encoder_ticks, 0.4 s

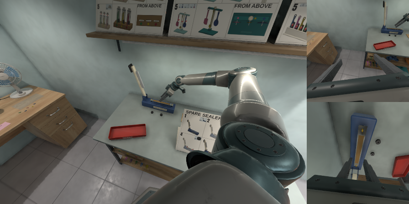R joints 78 74 -102 87 105 -36 -31, 642 -519 125, 45 30 -84, -55 83 0, 44. L joints 4 62 18 125 -91 73 -6, 535 384 344, 57 -52 -63, -62 -78 9, 128. Torso joints 805. Base. Head -36 43. Camera 121 -49 735, 59 -43 -68, -59 -81 0
2934,2884,887,3039,3243,1636,1700,44,2097,2756,2249,3467,1011,2884,1975,128,805,0,0,2048,1638,2537

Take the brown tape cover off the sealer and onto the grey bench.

2938,2870,847,3018,3273,1668,1672,44,2101,2759,2248,3467,1013,2885,1977,128,803,0,0,2048,1638,2538
